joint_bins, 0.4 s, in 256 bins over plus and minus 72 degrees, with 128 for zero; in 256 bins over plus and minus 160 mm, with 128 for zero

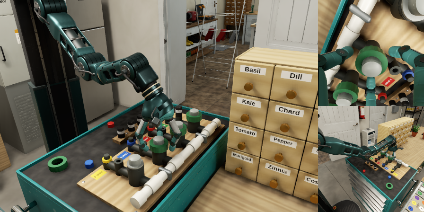R joints -4 51 58 11 -70 164, 693 63 69, 0 0 -100, -94 -34 0, 71, tips 0 -44 153, 38 22 152, -38 22 152. Torso joints 774. Base. Camera 1226 -330 504, -73 54 -42, 61 79 -4

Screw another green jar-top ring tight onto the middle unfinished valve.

130 130 123 142 126 106 110 128 132 128 125 127 127 131 126 128 128 128 128 128
